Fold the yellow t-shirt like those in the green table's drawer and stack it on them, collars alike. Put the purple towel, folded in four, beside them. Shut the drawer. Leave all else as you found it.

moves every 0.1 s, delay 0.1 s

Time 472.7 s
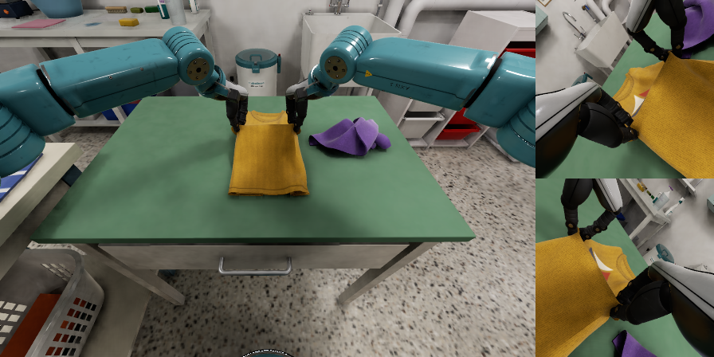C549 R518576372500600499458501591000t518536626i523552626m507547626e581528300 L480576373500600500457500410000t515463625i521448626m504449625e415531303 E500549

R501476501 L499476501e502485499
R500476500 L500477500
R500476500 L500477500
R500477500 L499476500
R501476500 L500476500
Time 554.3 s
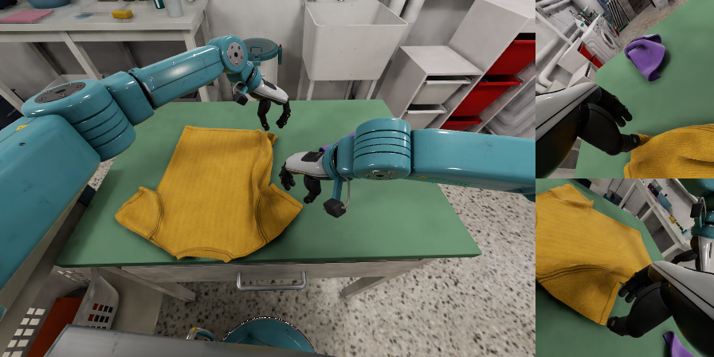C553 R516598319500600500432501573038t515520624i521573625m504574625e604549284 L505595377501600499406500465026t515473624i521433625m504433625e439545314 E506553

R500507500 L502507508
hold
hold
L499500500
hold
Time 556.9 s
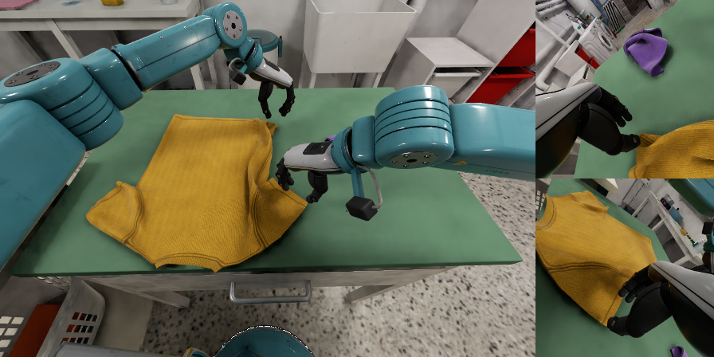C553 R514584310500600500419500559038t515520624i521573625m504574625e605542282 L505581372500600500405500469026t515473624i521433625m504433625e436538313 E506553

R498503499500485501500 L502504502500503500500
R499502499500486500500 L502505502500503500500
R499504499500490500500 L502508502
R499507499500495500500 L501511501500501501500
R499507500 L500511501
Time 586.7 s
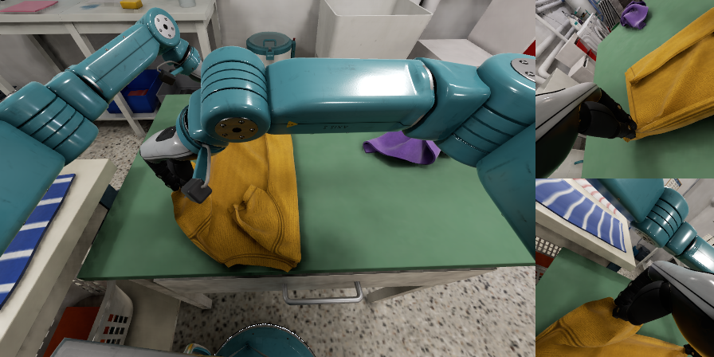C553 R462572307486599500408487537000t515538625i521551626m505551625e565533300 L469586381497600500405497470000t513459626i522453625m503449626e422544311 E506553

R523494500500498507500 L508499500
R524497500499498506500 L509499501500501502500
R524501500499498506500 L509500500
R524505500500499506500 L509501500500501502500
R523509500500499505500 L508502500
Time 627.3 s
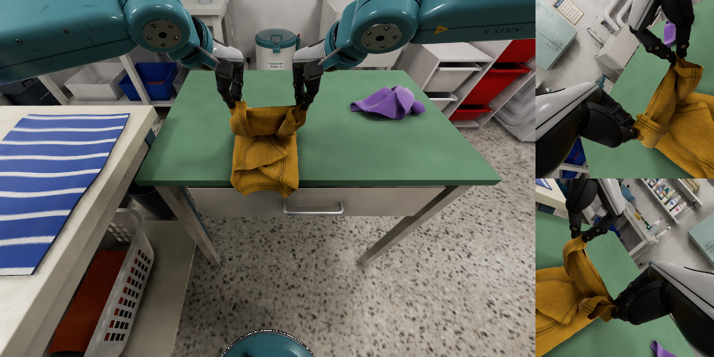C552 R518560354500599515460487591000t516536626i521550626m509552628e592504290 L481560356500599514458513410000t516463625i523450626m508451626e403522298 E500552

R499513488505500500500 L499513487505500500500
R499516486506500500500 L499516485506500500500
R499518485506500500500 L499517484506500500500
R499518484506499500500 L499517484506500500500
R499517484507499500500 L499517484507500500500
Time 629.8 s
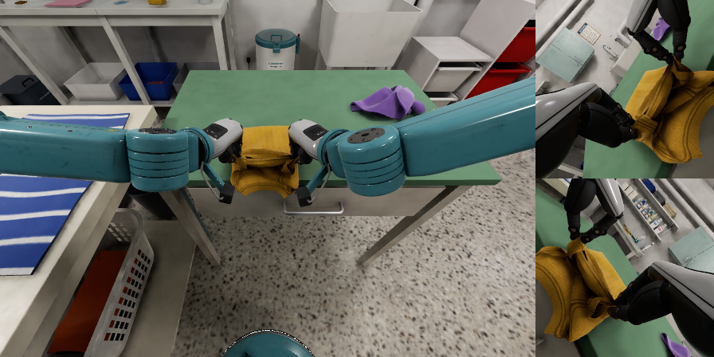C552 R516582336500593537460466585000t516536625i521550625m509552628e595518294 L479582337500593537459534416000t516463625i522450626m508451626e396537294 E500552

R500508494e497502502 L500508495
R500510492 L500509494
R499510492 L500510493501500500500
R500511492500500499500 L501510493
R500508494 L500508494
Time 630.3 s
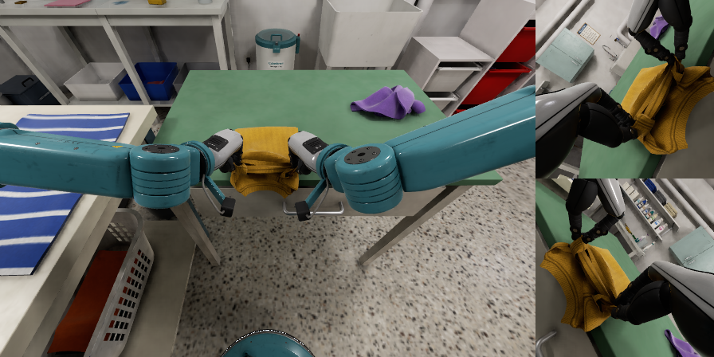C552 R516587332500593537460466585000t516536625i521550626m509552628e593521295 L480587334500592538459535416000t516463625i522450626m508451626e396541294 E500552

R500505496 L500506496
R500503498
R500501500
hold
hold
R500500499t503533485i497480490m496486492 L500500499m497510494
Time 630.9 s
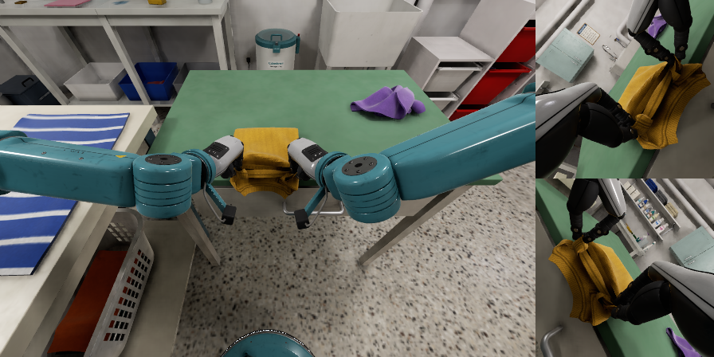C552 R516589331501593537460466585000t516536625i521550626m509552628e593522296 L479588333500593538459535416000t516463625i522450626m508451626e396542294 E500552

R500500498t502524490i498488495m496492494 L499500498t502479491i497513494m497504496
R500500497t500505496i500504499m496503497 L499500497t500496497i499495500m498493499
R501500497t499492499i500514500m497512499 L499500497t500509500i499487500m499486500
R501500497t500489499i501516499m498512499 L500500497t501512500i500485500m499487500
R501500497t500488500i500515499m499512499 L500500497t501513501i500486499m499487501
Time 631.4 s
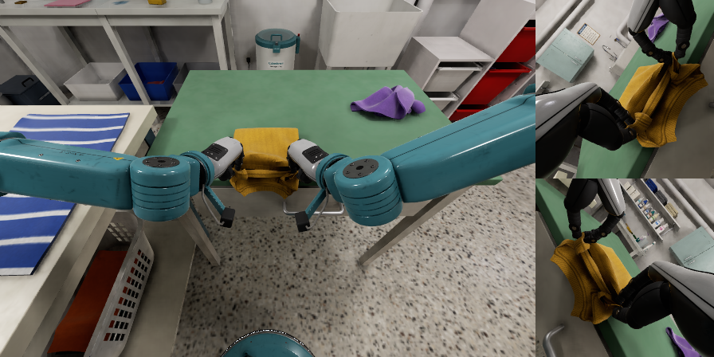C552 R516589329501593537460466585015t515532624i521561625m504562626e593522296 L479588332500593538459535416014t515468624i521439626m504440625e395542294 E500552

R500500497t500495500i500506500m500505499 L500500497t500505501i500494500m500493501
R500500497i500501501m500502500 L499500497i500499500m500497501
R500500497i500498501 L499500497499499500500t500499500
R500500498500500501500
R500500499 L500500499500500500500
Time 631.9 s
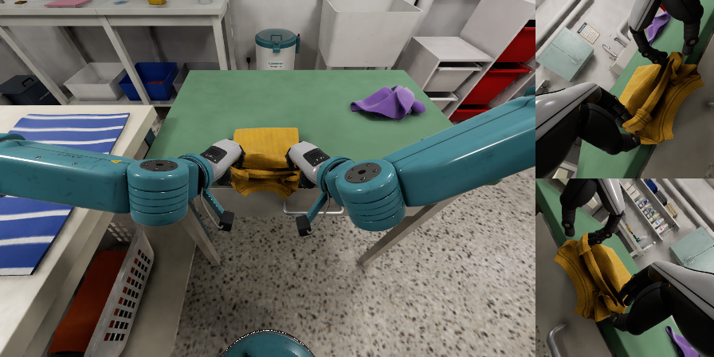C552 R517589328500593537460466585025t515527624i521566626m504567625e593522295 L479588330500593537459534415025t515473624i521433625m504433626e395543294 E500552

R500500499
hold
hold
R501500497 L500500496
R501499493 L500499492e500497500
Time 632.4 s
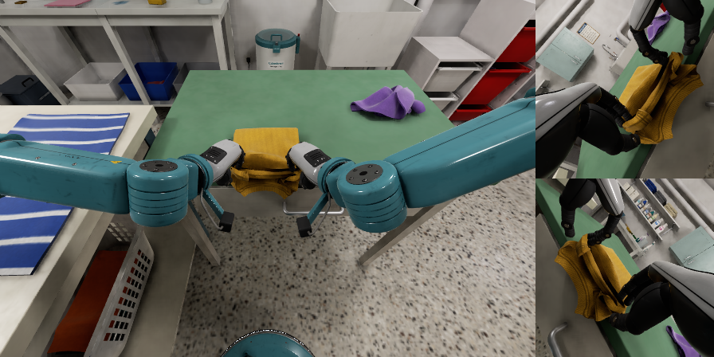C552 R517589327500593537460466585025t515527624i521566626m504567625e594522295 L479588329500593537459534415024t515473624i521433625m504434626e395543294 E500552

R501497489500500499500 L499498488
R502496488 L499496486
R502493490 L499493488
R502489493 L499489492
R501486495 L499486495
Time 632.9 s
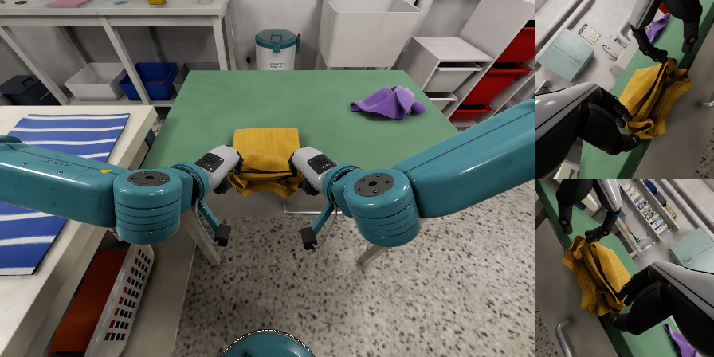C552 R518585322500593538460466585025t515527624i521566626m504567625e594520295 L478586323500593538459534415024t515473624i521433625m504434626e395541294 E500552

R501485497 L498486497
R501486499 L499487498
R501492500 L500491500
hold
hold
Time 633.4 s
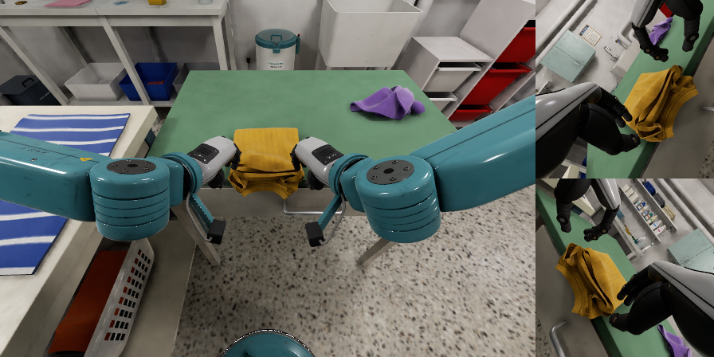C552 R518580321501593537460466585025t515527624i521566626m504567625e596517293 L478580323500593537459534415024t515473624i521433625m504434626e395538294 E500552

hold
B497500500
B486500500
B471499500
L500498497500501500500 B458499501
B449499501
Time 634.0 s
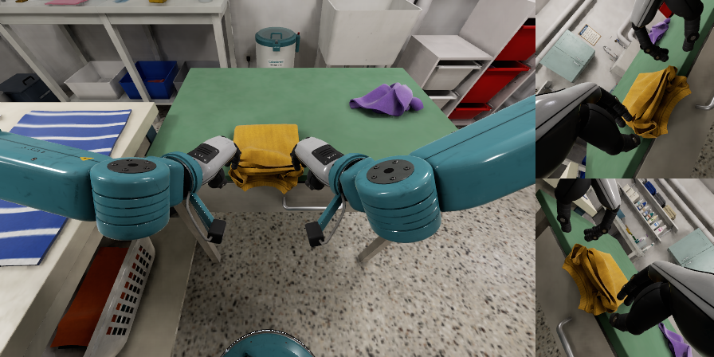C552 R518580321501593537460466585025t515527624i521566626m504567625e595517290 L478580323500593537459534415024t515473624i521433625m504434626e394538290 E500552

B444499501
B444499500
B449499500
B458500501
B471500501
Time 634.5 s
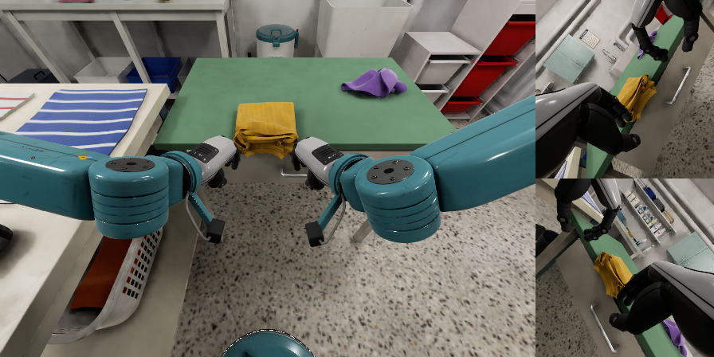C552 R518580321501593538460466585025t515527624i521566626m504567625e595517291 L478580323500593537458534416024t515473624i521433625m504434626e394538292 E500552

B486500500
R500501502
hold
hold
hold
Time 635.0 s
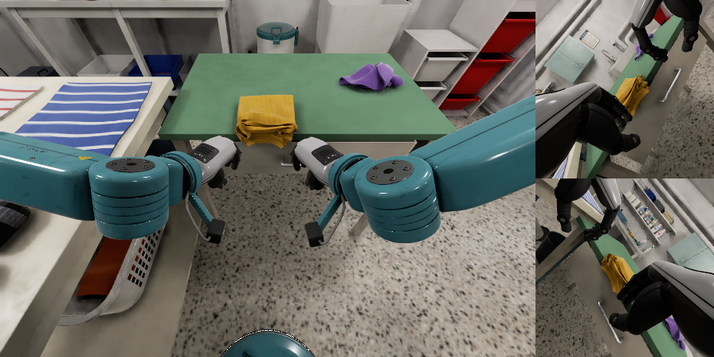C552 R518580321501593537460466585025t515527624i521566626m504567625e595517293 L478580323500593537458534416024t515473624i521433625m504434626e394538293 E500552

hold
hold
R500499500 L500499500e500504499
R500493499e505506498 L500493499e499518495
R500484499e509508495 L500485499501500500500e500527489
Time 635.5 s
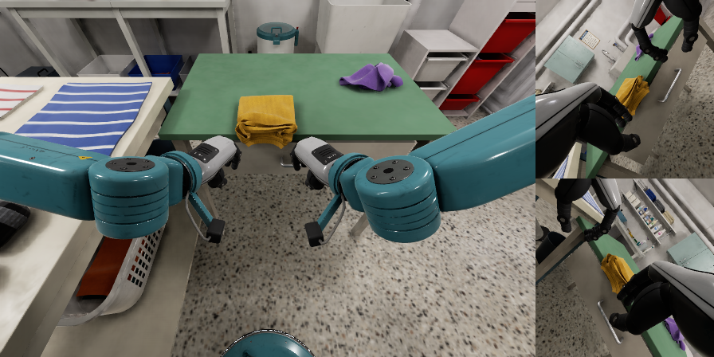C552 R518580321501593537460466585025t515527624i521566626m504567625e596518293 L478580323500593537458534416024t515473624i521433625m504434626e394542293 E500552

R500478499501500500500e509504492 L500478499e502525485
R500474499e508499491 L500474499e506519484
R500475500e507497491 L500475500e508516484
R501479501e505498491 L500480501e510515484
R500487501e504501492 L500487501e510515482
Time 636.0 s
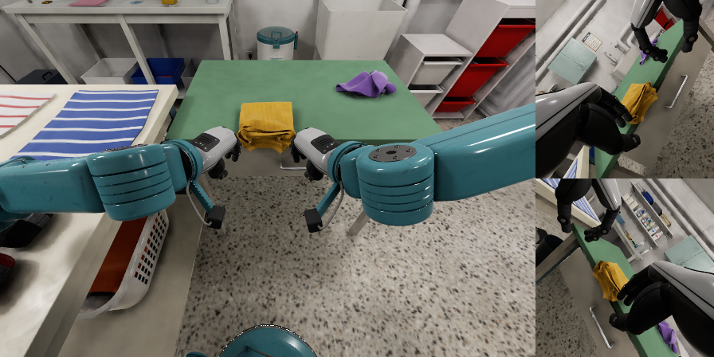C552 R518578326501592538460465585025t515527624i521566626m504567625e600529293 L478578328501593538458534416024t515473624i521433625m504434626e397563290 E500552

R500495501499500500500e503507494 L500495501500500500500e510519484
Re502508497 Le507515491
hold
R500500501 L500499501500500500500
hold
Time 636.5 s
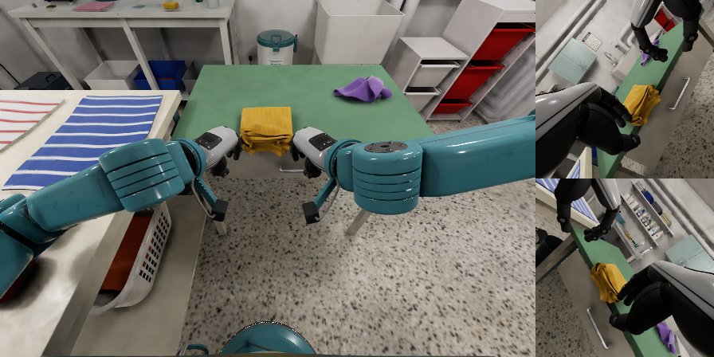C552 R518581329501593537460466585025t515527624i521566626m504567625e601535294 L478581330500593537458534416024t515473624i521433625m504434626e400573287 E500552

R501500500t500498501i500503500m500503500
R510502501t500496501i500505500m500505500
R521504503t500496500m500504500
R532506506
R540507507
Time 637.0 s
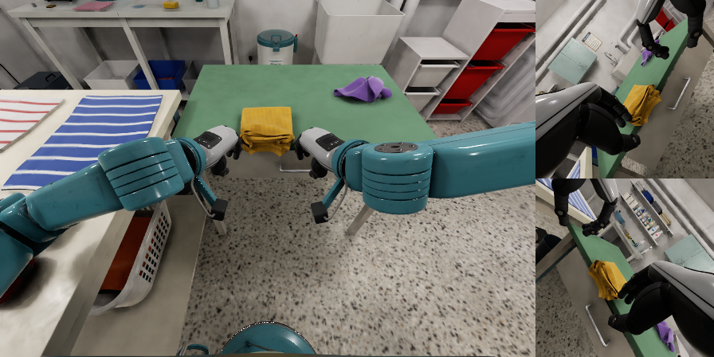C552 R524582330501593537460466585033t515523624i521571626m504571625e609536288 L478581330500593537458534416024t515473624i521433625m504434626e400573288 E500552

R543508507
R543508508
R543508508
R543508507
R534507506
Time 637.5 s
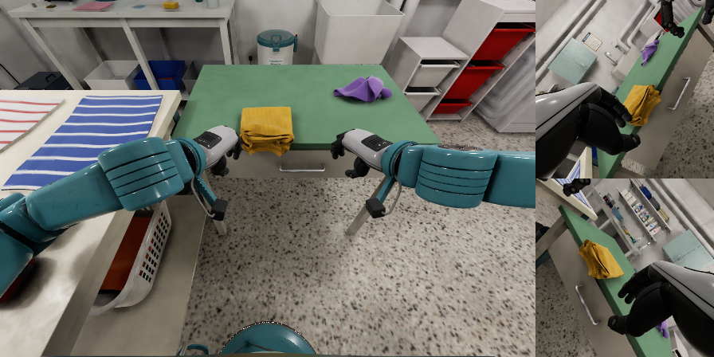C552 R547586334501593537459466585034t515522624i521571626m504571625e626538266 L478581330501593537458534416024t515473624i521433625m504434626e400573288 E500552

R522505504
R511502503
R504500501
hold
hold
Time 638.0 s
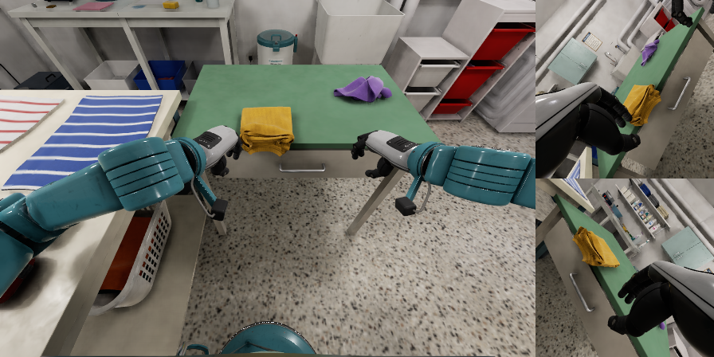C552 R556588335501593537460466585034t515522624i521571626m504571625e628538260 L478581330500593537458534416024t515473624i521433625m504434626e400573288 E500552

hold
R499500500500500501500
R497501500499501503500
R494503499497501506500
R490505498495502509500
R487507498493503512500e499499505
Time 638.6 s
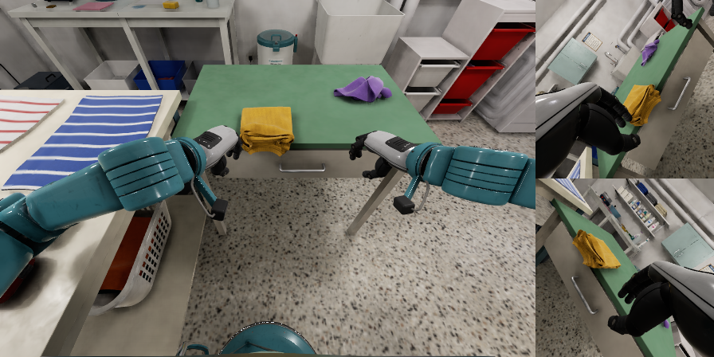C552 R553589335493594534464466587034t515522624i521571626m504571625e628539261 L478581330500593537458534416024t515473624i521433625m504434626e400573288 E500552

R484507497491503516500
R481507496489504519500
R479508496487506522500
R476507496485507525500
R474506495482508527500
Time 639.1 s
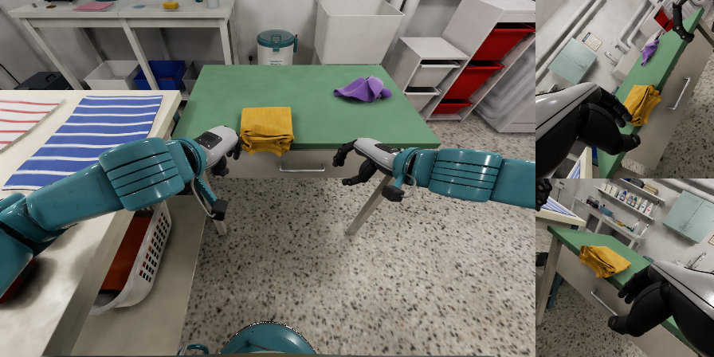C552 R541593332460590515484477596034t515522624i521571626m504571625e626541265 L478581330500593537458534416024t515473624i521433625m504434626e400573288 E500552

R472505495480509529500e495508509
R471503495477510532500e493509510
R471501495474511534500e494512508
R472498497471513535500e493514508
R473497499469514536500e492515509
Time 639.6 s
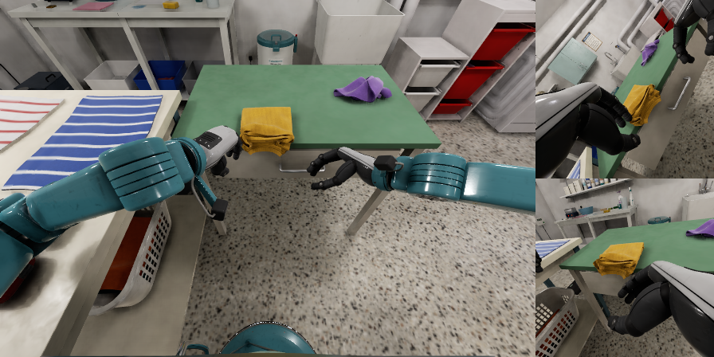C552 R524593329415553495506520598034t515522624i521571626m504571625e623547270 L478581330500593537458534416024t515473624i521433625m504434626e400573288 E500552

R475495502466514537500e492516508
R478494504463514538500e491519507
R481493507461515539500e490520506
R485495509459515540500e490521505
R489496512457514541500
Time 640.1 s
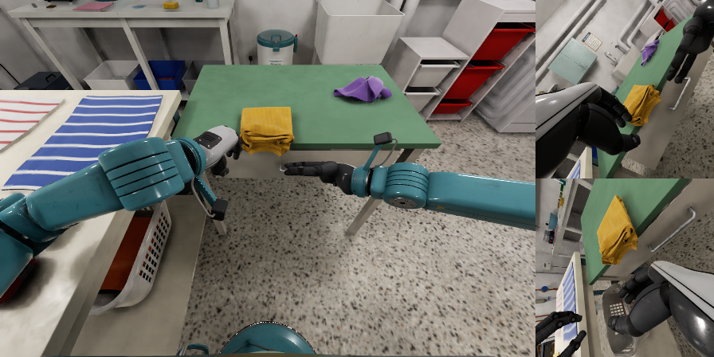C552 R512587332402481509491579560034t515522624i521571626m504571625e618557274 L478581330500593537458534416024t515473624i521433625m504434626e400573288 E500552

R493498515456513541500
R497501517455513542500e488524500
R501505517455512542500e488527497
R504509517456510543500e488526496
R507513517457509543500e488525496
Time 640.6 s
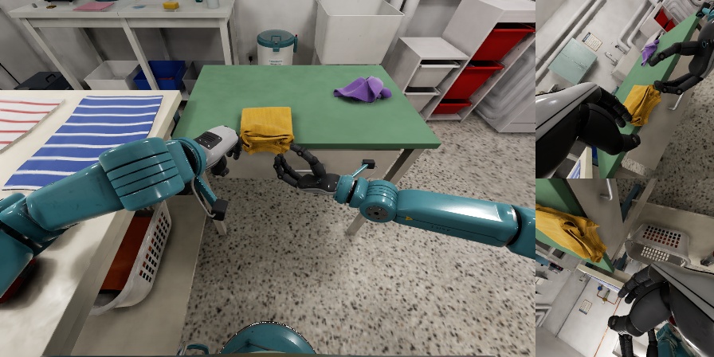C552 R512587343444446563430571499034t515522624i521571626m504571625e611570274 L478581330500593537458534416024t515473624i521433625m504434626e400573288 E500552

R509516516458508544500e488524494
R511519514461508544500e487524493
R513522512463508544500e487522492
R514524510466507543500e488522491
R515525508470507543500
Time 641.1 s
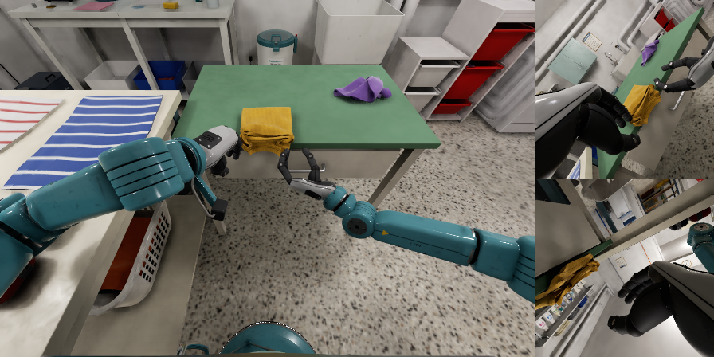C552 R520599352491479597401488488034t515522624i521571626m504571625e604582270 L478581330500593537458534416024t515473624i521433625m504434626e400573288 E500552

R515526505473507542500
R516525503476507540500
R516525501480508538500
R516525499483508536500
R516524497485508533500
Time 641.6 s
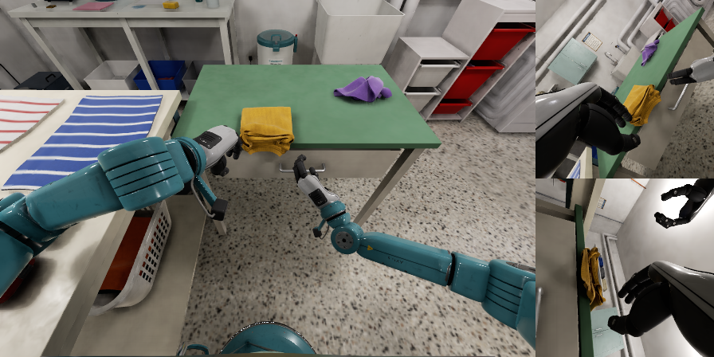C552 R530614353504521598437424519034t515522624i521571626m504571625e598592264 L478581330500593537458534416024t515473624i521433625m504434626e400573288 E500552

R515522496488508530500e491511490
R514520496491508527500e491509492
R513518495493507524500e492508492
R511516494494506520500e494508492
R510513495495506516500e495507493
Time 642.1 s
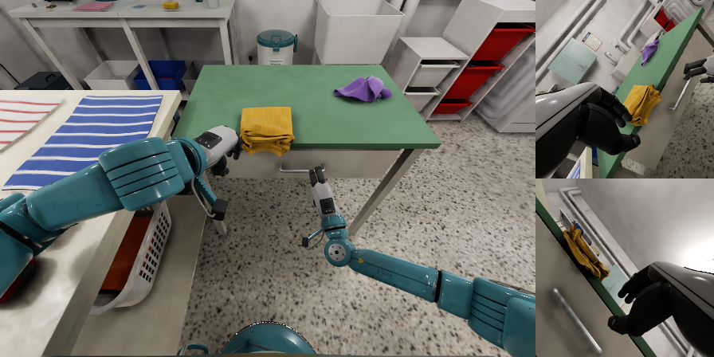C552 R537625350502539592483409538034t515522624i521571626m504571625e594597259 L478581330500593537458534416024t515473624i521433625m504434626e400573288 E500552

R508510496497505513500e495505494
R506507497498504510500e496503496
R504505497498503506500
R502502499
R500501500500500501500
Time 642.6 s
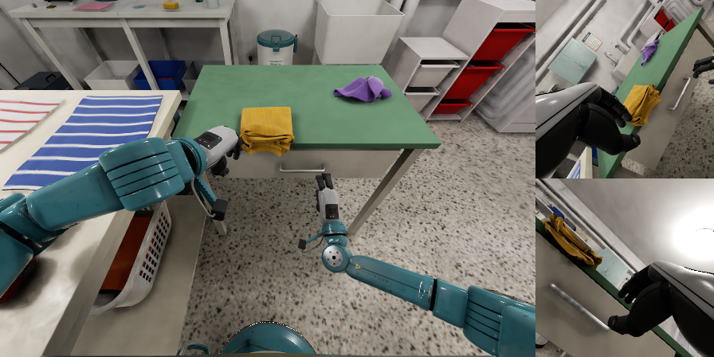C552 R540629349501543590500410543034t515522624i521571626m504571625e593599257 L478581330500593537458534416024t515473624i521433625m504434626e400573288 E500552

hold
hold
hold
R499502506
R497505512
R496507518
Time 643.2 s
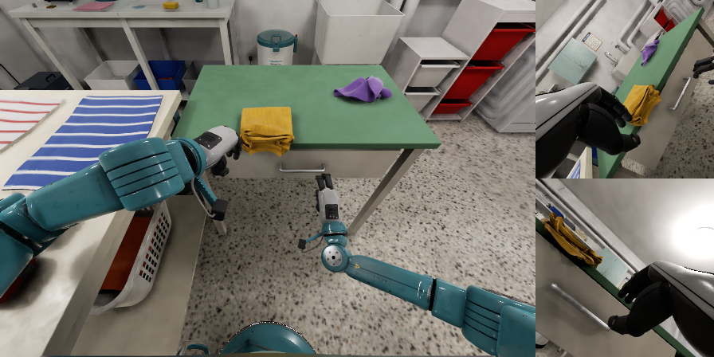C552 R540630351501542591501409542034t515522624i521571626m504571625e590599259 L478581330500593537458534416024t515473624i521433625m504434626e400573288 E500552

R496508521500500499500
R497509523
R497510523
R497510522
R498510522
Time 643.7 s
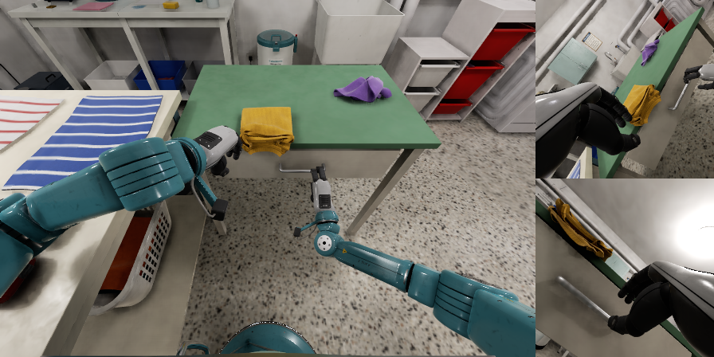C552 R538635362501542591500409542034t515522624i521571626m504571625e581599266 L478581330500593537458534416024t515473624i521433625m504434626e400573288 E500552

R499511523
R500510522
R500508516
R500505511
hold
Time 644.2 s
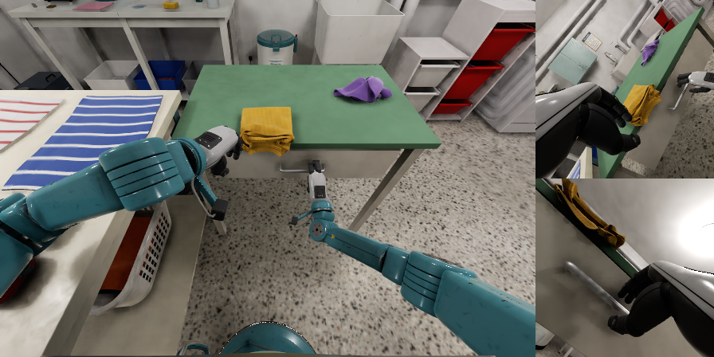C552 R538640373501542591500409542034t515522624i521571626m504571625e570598274 L478581330500593537458534416024t515473624i521433625m504434626e400573288 E500552

R500501501
hold
hold
Rt500503500i500496500m500497500
R500501500t500505500i500494500m500495500
Ri500494500m500495500
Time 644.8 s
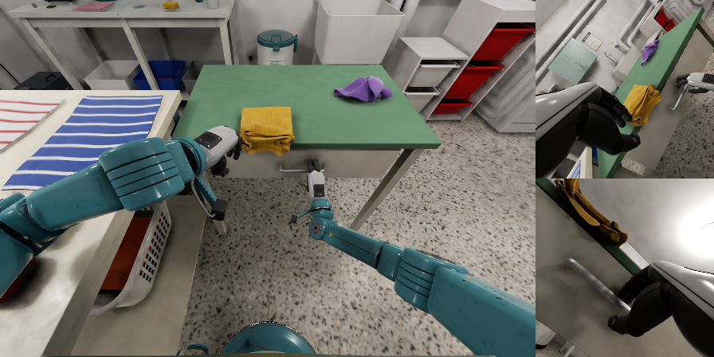C552 R538640374501542591500409542031t515524624i521569626m504570625e570598274 L478581330500593537458534416024t515473624i521433625m504434626e400573288 E500552

Rt500504500i500494500m500495500
Rt500504500i500494500m500495500
Ri500494500m500495500
Rt500504500i500493500m500495500
Rt500504500i500493499m500495500
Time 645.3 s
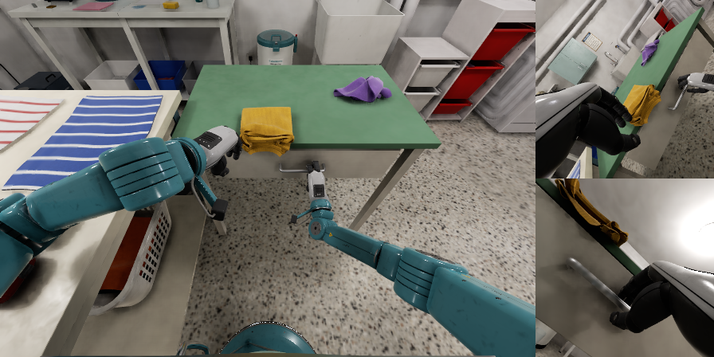C552 R538641374501542591500409542016t515530624i521560626m504562625e570598274 L478581330500593537458534416024t515473624i521433625m504434626e400573288 E500552

Rt500504500i500493499m500495500
R500500500t500504500i500498499m500495500
Rt500504500m500495500
Rt500504500m500499499
Rt500504500i500499500m500500499
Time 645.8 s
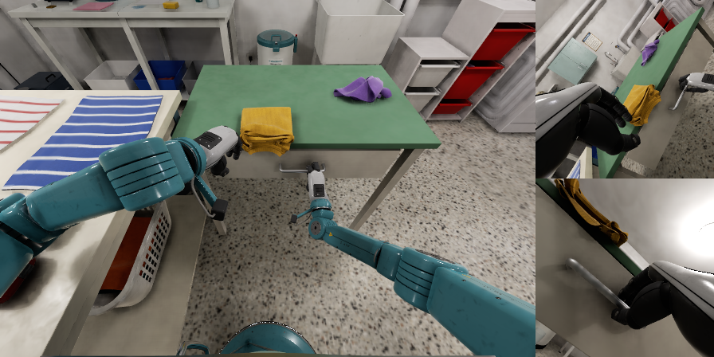C552 R538640374501542591500409542006t515536624i521556626m504556626e570598274 L478581330500593537458534416024t515473624i521433625m504434626e400573288 E500552

Rt500505500i500499500
Rt500505498i499495498m500496498
Rt501515494i499488495m501492497
R500500499t503524488i499482492m501489495
R500500493t503526488i499482492
R499499486501501501500m500491496
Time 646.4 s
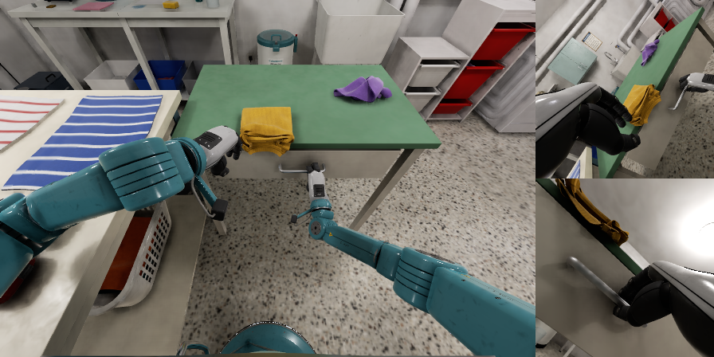C552 R538641373501543590500410543000t516542623i524553624m505552624e570598273 L478581330500593537458534416024t515473624i521433625m504434626e400573287 E500552

R499497480
R499497477i494487494
R499497475
R499497475
R500496475i499485493m501495498
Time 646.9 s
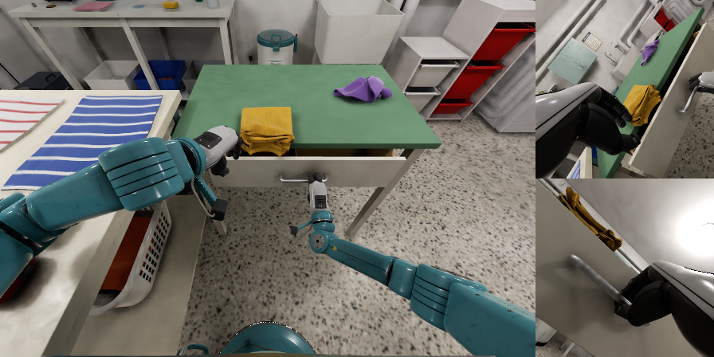C552 R537642361502543590501410543000t514543622i520552624m504549623e577601265 L478581330500593537458534416024t515473624i521433625m504434626e400573287 E500552

R500496475
R500496474
R500497474
R500497475
R500497475
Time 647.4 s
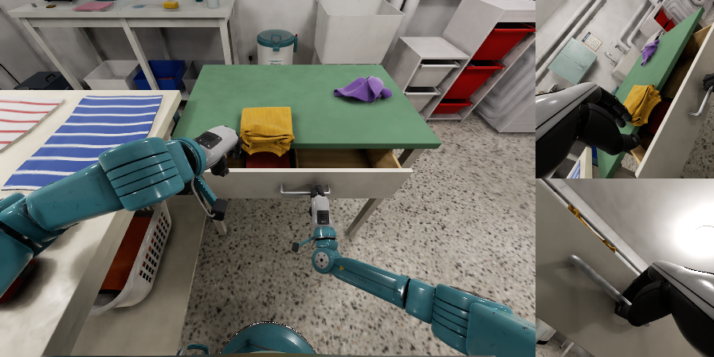C552 R537642349502542591501409542000t514543622i518552624m505549624e583603258 L478581330500593537458534416024t515473624i521433625m504434626e400573287 E500552

R500497474 L500500499
R500497474
R500497474
R500497475
R500497475
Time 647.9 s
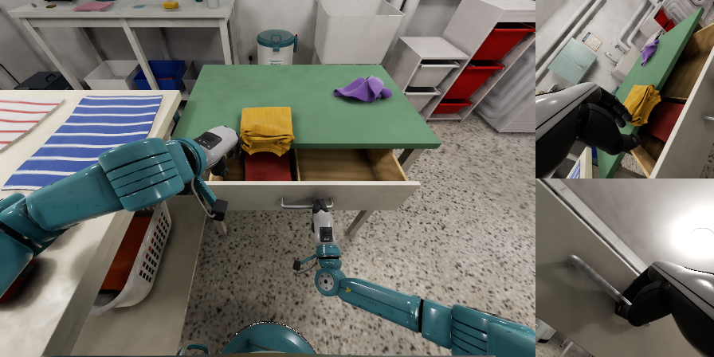C552 R537642336502542591501409542000t514543622i518552624m505549624e587604250 L478581330500593537458534416024t515473624i521433625m504434626e400573287 E500552

R500497474
R500497474
R500497474
R500497474
R500497474
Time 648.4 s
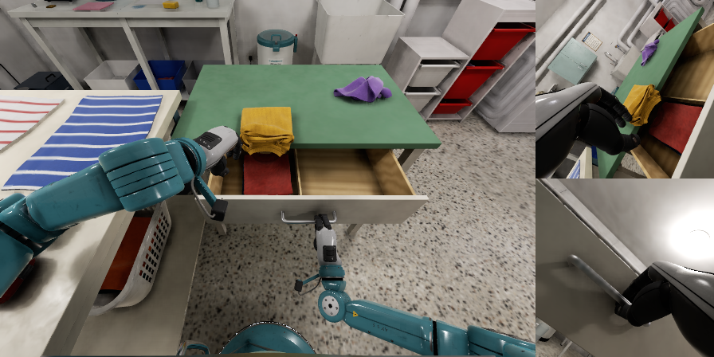C552 R537642323501542591501409542000t514543622i518552624m505549624e591604243 L478581330500593537458534416024t515473624i521433625m504434626e400573287 E500552

R500497475
R500497475
R500497474
R500498474
R500498474
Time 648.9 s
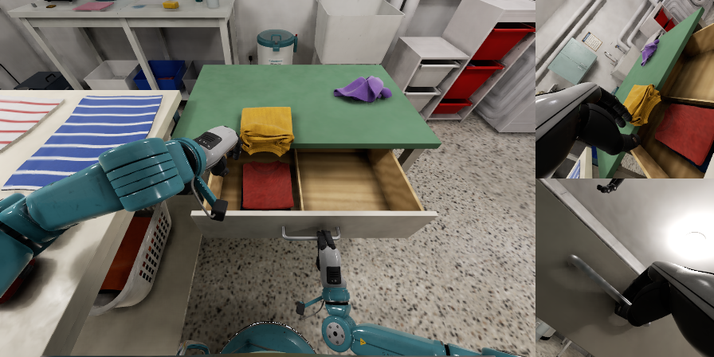C552 R537642310502542591501409542000t514543622i518552624m505549624e593603236 L478581330500593537458534416024t515473624i521433625m504434626e400573287 E500552

R500497475
R500498480
R500498486
hold
hold
